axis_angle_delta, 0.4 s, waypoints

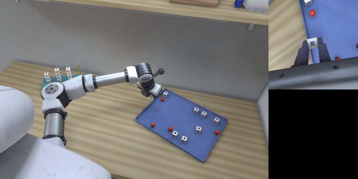R 844 -106 114, 39 -11 -91, -28 -96 0, 21. Base. Camera 91 -289 867, 69 26 -68, 36 -93 2

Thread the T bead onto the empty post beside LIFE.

position: 1.0 10.4 1.8; rotation: -0.01 -0.01 1.00 11.5; gripper: 0.0
base: 0.0 0.0 0.0
